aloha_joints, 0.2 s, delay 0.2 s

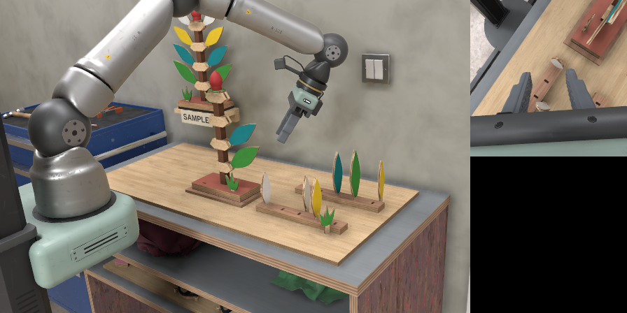R joints 3 50 -41 83 35 93 0, 496 -192 218, -33 42 -85, 78 62 0, 42. Torso joints 558. Base. Camera -467 -902 593, 70 63 -33, 65 -76 -8
[0.058, 0.866, -0.710, 1.444, 0.612, 1.616, 0.002, 0.38, 0.558, 0.000, 0.000, 0.000]

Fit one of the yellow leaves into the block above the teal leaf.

[0.035, 0.835, -0.709, 1.500, 0.506, 1.430, -0.213, 0.38, 0.558, 0.000, 0.000, 0.001]
